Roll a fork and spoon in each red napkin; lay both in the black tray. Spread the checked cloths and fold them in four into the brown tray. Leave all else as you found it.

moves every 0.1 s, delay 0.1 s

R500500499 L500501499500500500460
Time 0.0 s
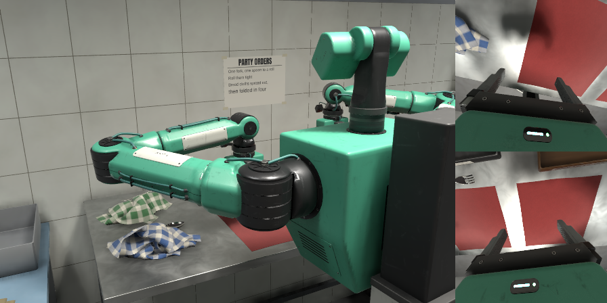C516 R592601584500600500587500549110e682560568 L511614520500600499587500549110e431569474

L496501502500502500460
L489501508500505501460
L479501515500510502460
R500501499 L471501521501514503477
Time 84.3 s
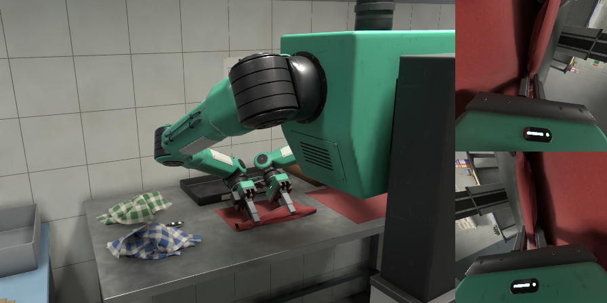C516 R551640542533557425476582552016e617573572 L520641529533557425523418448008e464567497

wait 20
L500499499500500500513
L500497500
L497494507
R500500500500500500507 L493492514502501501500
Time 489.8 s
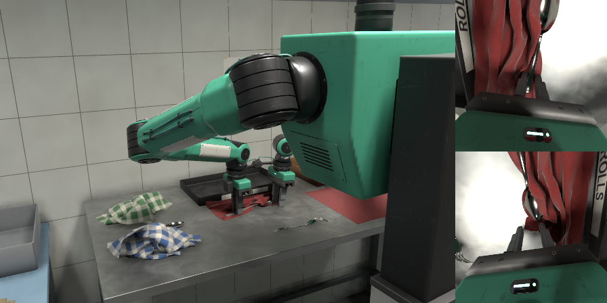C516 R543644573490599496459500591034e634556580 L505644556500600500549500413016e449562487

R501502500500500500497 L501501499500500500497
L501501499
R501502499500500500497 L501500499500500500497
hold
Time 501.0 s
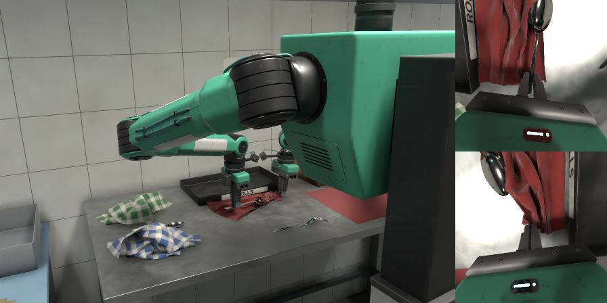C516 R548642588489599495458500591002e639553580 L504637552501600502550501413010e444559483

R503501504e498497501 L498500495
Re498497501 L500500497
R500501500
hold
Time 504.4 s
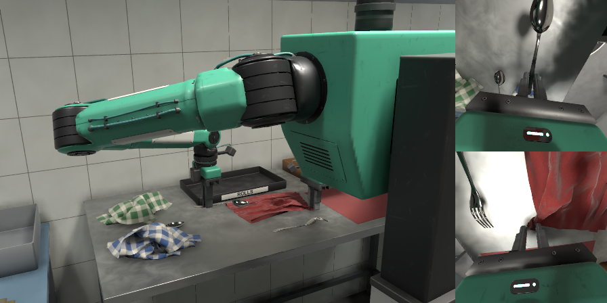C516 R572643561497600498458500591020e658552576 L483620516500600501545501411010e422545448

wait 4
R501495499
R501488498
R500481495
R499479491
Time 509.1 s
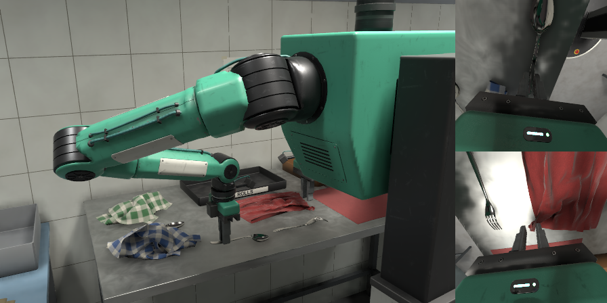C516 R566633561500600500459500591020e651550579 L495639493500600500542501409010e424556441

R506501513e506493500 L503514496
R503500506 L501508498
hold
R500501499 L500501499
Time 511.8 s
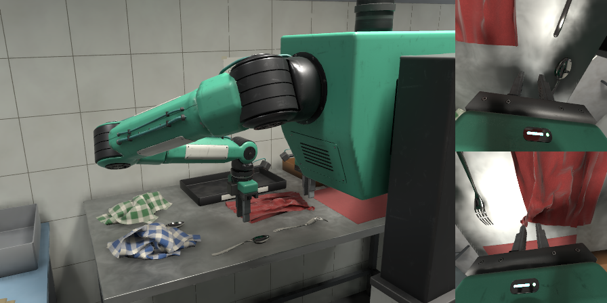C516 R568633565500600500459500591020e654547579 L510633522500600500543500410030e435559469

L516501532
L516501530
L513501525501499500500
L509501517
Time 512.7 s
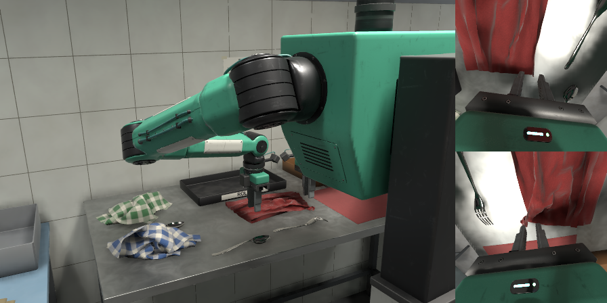C516 R568633565500600500459500591020e654548579 L519634540500600501545500411030e446562484

R502503499500499500508 L500503499500500500496
R503507498 L499506499
R505510497 L499510498
R507512497 L499513498
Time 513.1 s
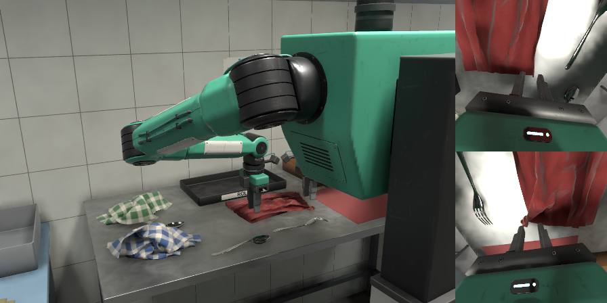C516 R569634565500600500458500591028e655548579 L519635540500600500545500411026e446562484

R507513498 L500514499e502503500
R507513498 L500513499
R507513497 L500513499
R507513497 L499513499
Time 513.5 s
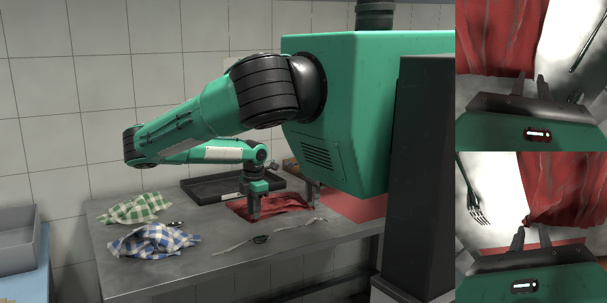C516 R572640564500600500458500591028e656550577 L518641539500600500545500411026e447564483

R506511497 L500510499
R504508498 L500508499
R502504499
hold
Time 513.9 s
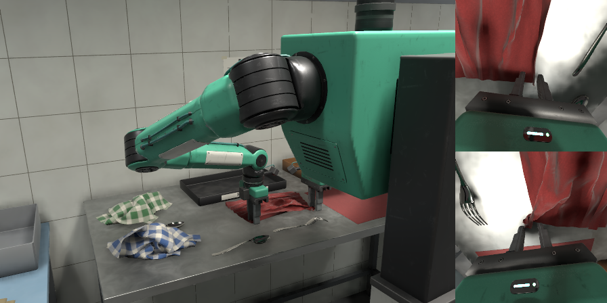C516 R574644564500600500458500591028e658552576 L518645539500600500545500411026e448566483

hold
hold
hold
L499501499
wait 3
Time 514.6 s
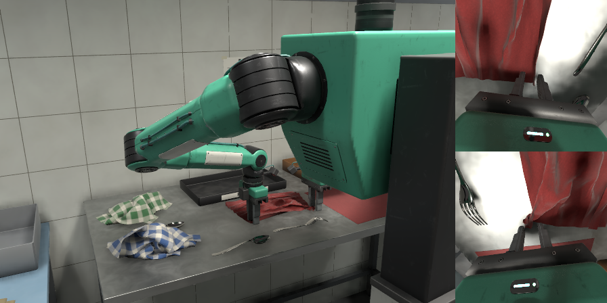C516 R574644564500600500458500591028e658552576 L518645539500600501545501411026e448566483

R500502499500501500497 L500501499500500500497
hold
R501502499500500500497 L500501499500500500497
hold
R501502498499500499497 L500501499500500500497
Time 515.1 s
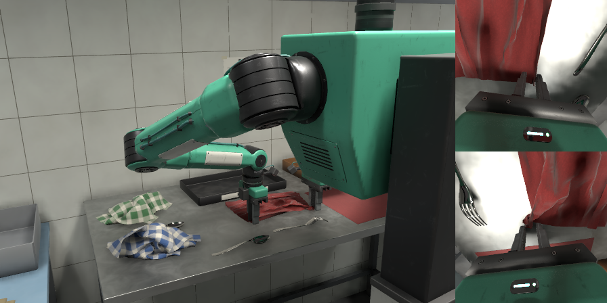C516 R574644564499600501459499591023e658552576 L518645539500600501545501411020e448566483

hold
R500502499500500500497 L501501500500500500497
hold
R501502499500500499497 L500501499500500500497
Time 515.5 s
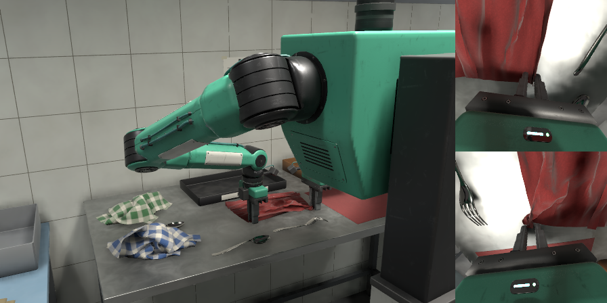C516 R574644564500600500459500591017e658552576 L518645539500600500545501411014e448566483

hold
R500502498500500500497 L500501499500500500497
hold
R501502499499500500497 L501501499500500500497
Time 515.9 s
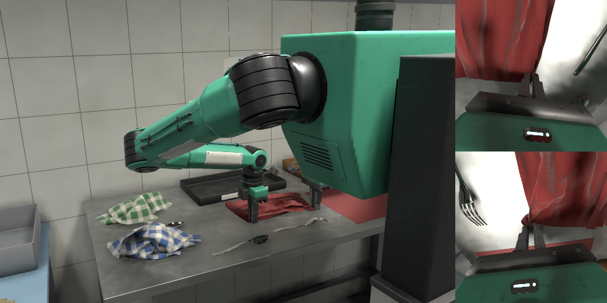C516 R574644564500600501459499591011e658552576 L518645539500600500545500411007e448566483

L500501499
R501502499500500499497
hold
hold
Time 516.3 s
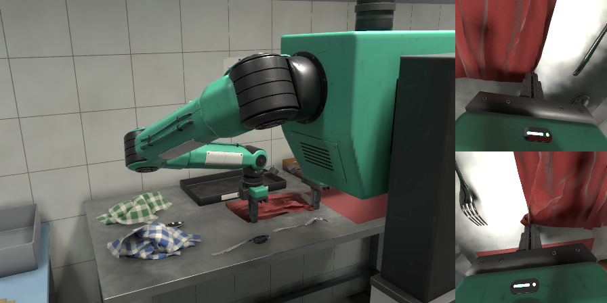C516 R574644564500600500459500591002e658552576 L518645539500600500545500411002e448566483

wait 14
R501500499 L499499499
R500498499 L497497498
R500495499 L496494496
R499492500 L495492495
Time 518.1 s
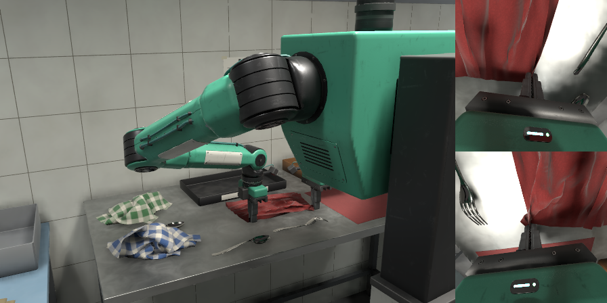C516 R575644564500600500459500591002e658552576 L518644539500600500545500411002e447566482

R500491500 L494491495
R500491500 L493491495
R499492500 L492492495
R499493500 L492493494
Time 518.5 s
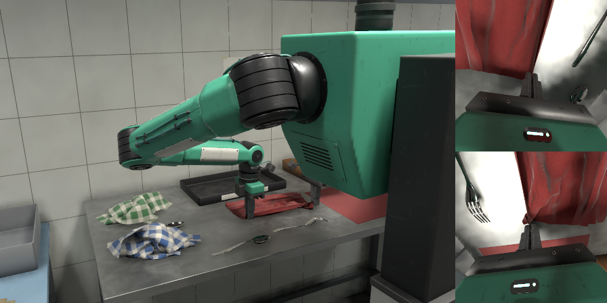C516 R574640564500600500459500591002e659550577 L515640537500600500545500411002e444563480

R499494500 L492496495
R500496500 L494497496
hold
R502500500 L497500498
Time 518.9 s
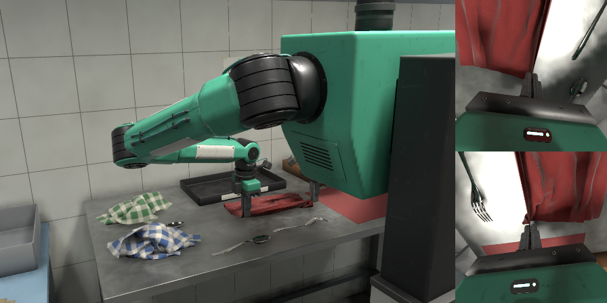C516 R573637564500600500459500591002e659549577 L512638536500600501545500410002e442562478

hold
hold
hold
R500493503e498494502 L496493502
R497483507e499487504 L494484505
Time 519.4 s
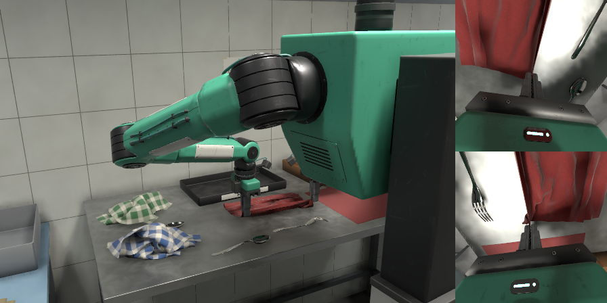C516 R573637564500600500459500591002e659549577 L512637536500600501544500410002e442562478

R495473510 L491474508500501501500
R493466513 L489466511
R492462514 L488461513500501501500e493474505
R492461514 L488461513
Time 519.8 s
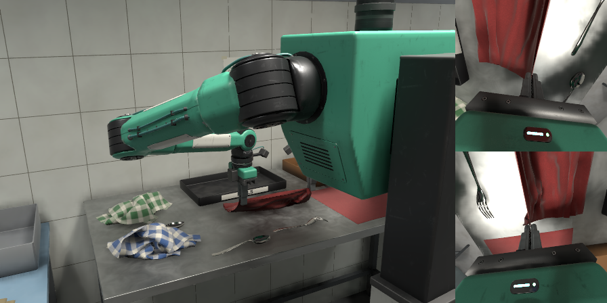C516 R570626568499600500459500591002e658543578 L509627540500600501544501410002e440556479

R492462514 L488462513499501501500
R492462515 L488462513499501501500
R492463515 L488463514500501501500
R491463517e493481504 L487464516500501500500
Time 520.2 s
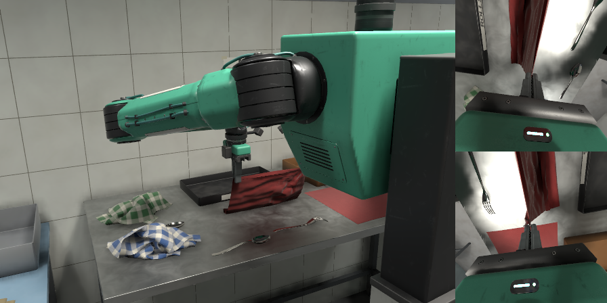C516 R567611573499600500459500591002e657536580 L506612545500600500542500409002e438546481

R490464518e490481504 L486464517
R488464520e490483504 L485464518
R488466521e489484504 L485466519
R488466522 L485466520
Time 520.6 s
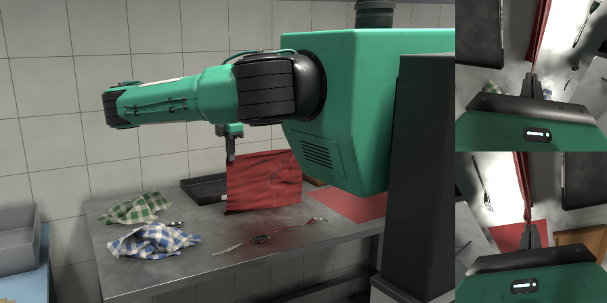C516 R562595581499600500459500591002e654529582 L501596553501600501541500409002e438537483

R488465521 L484465520
R488465521 L484465520500500502500
R488466521 L485465520
R488467521 L485467519
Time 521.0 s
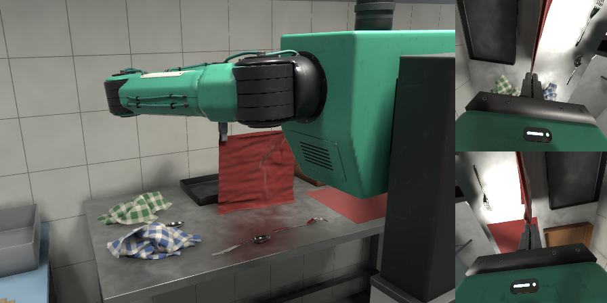C516 R556580590499600499459500591002e648523583 L495581562501600501541500409002e440530487

R491473517 L488473515e505483508
R494480512e492493501 L491481511e505485506
R498490506e495491500 L494490505
R500497502e497494500
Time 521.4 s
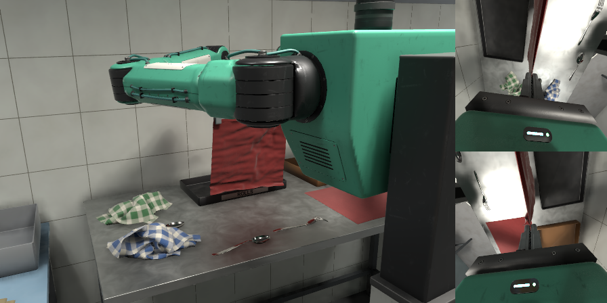C516 R551566598499600499459500591002e643518584 L490567570501600501541500409002e442523490

hold
hold
hold
hold
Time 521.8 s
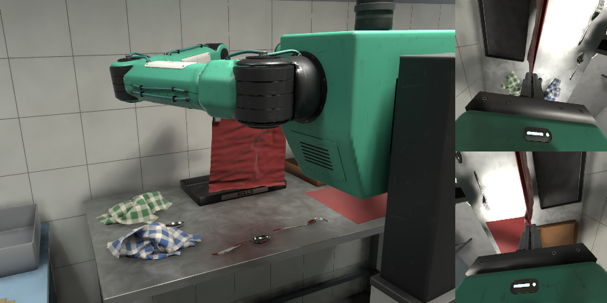C516 R551565599499600500459500591002e642517584 L489566571500600501541501409002e443522490

hold
hold
hold
hold
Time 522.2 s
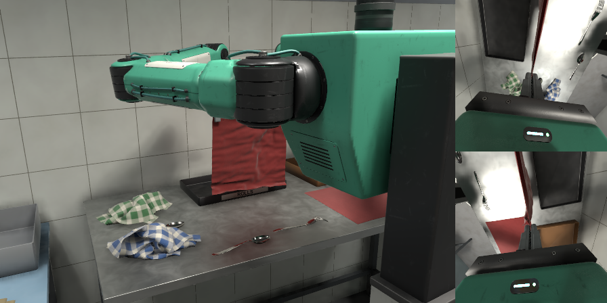C516 R551566599499600500459500591002e642517584 L489566571500600501541501409002e443522490

hold
hold
hold
hold
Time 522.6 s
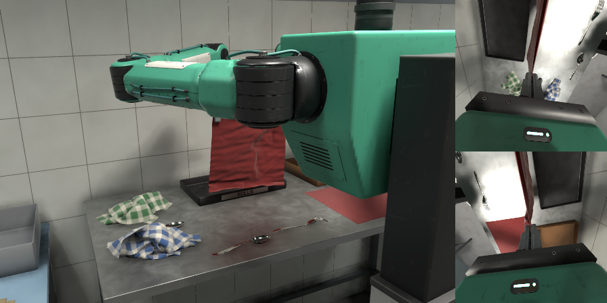C516 R551566599499600500459500591002e642517584 L489566571500600501541501409002e443522490

hold
hold
hold
hold
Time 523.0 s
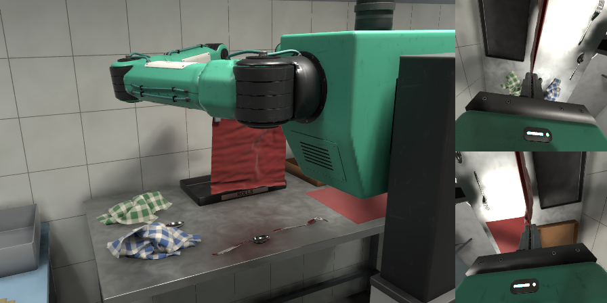C516 R551566599499600500459500591002e642517584 L489566571500600501541501409002e443522490

hold
hold
hold
hold
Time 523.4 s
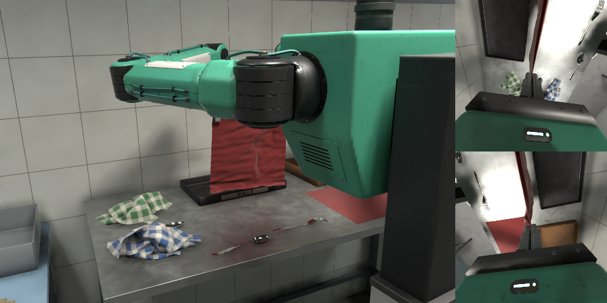C516 R551566599499600500459500591002e642517584 L489566571500600501541501409002e443522490

hold
R502508501 L498507500
R502516503 L498515502
R502524505 L499524503
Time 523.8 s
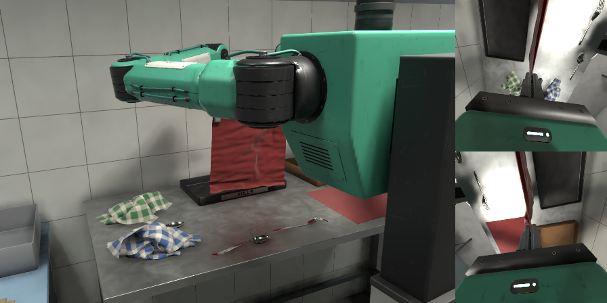C516 R551567599499600500459500591002e642517584 L489567571500600501541501409002e443523490

R503529504 L500529502
R506530497 L503530495
R509528489 L505529488
R511528484 L507528483
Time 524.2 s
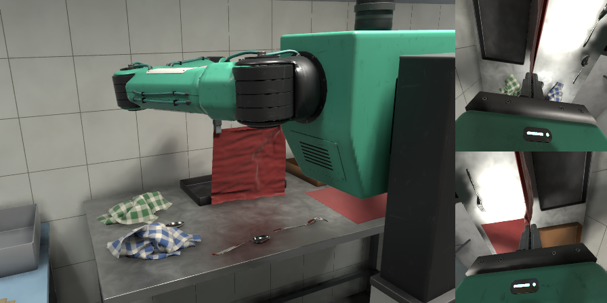C516 R551578600500600499459500591002e643522584 L490578572500600501541501409002e443529491

R512527482e510508498 L508527481e495511493
R512527482 L509527480
R512526482 L508527480
R512527481 L509527479
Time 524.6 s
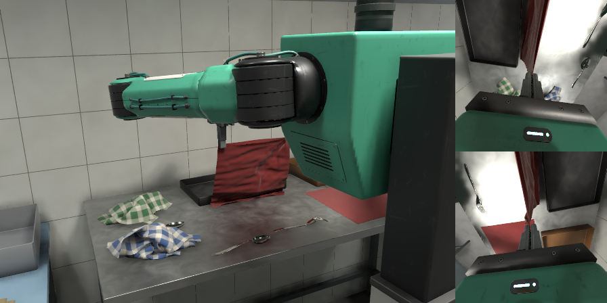C516 R555587594499600500459500591002e647527583 L493588566500600501541501409002e441534488

R512527481 L509527479
R513527480 L508527479
R512526480 L509527479
R512526480 L509526479
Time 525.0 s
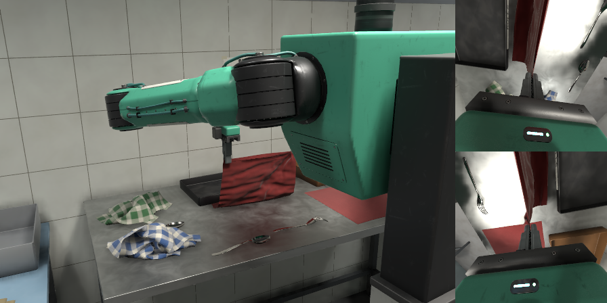C516 R559598586499600500459500591002e651532582 L498599558500600501541501409002e439541484

R512526480 L508526478
R512526480e506508497 L508526478e497511492
R513526480 L509526478e498511493
R513526480 L509526478e499512493
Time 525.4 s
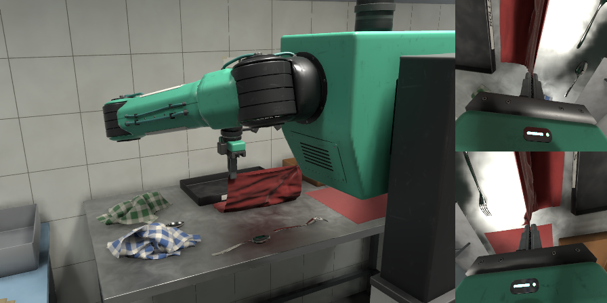C516 R564610576499600500459500591002e654536581 L502611548500600501541501409002e438546481

R512526480 L509526478499500500500
R512526479 L508526479
R512526479 L508526478
R512525480 L508526478
